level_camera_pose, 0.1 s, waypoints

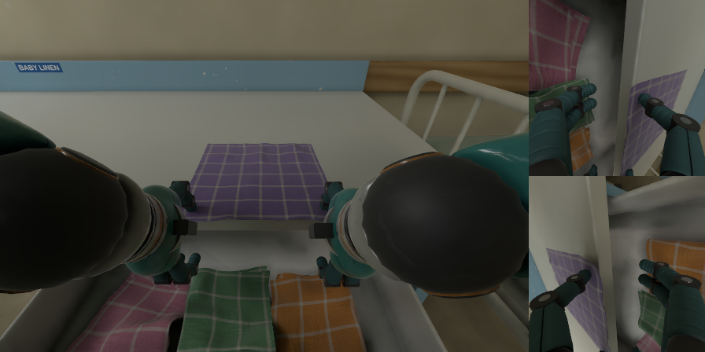R 96 273 245, 2 76 65, 1 65 -76, 67, tips 0 -45 146, 12 39 147, -12 39 147. L -113 269 245, 1 76 65, -1 -65 76, 59, tips 0 40 146, 12 -37 147, -12 -37 146. Base. Head 0 34. Camera 1058, 0 56 83, 100 0 0
R524568311502576565501565424067t500500500i500500500m500500500 L472567311501576565499435576059t500500500i500500500m500500500 B500500500 E500500

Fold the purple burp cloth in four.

R524568308502578563501563422062t500505500i500499500m500500499 L472567309501576564499436576054t500496500i500502500m500502500
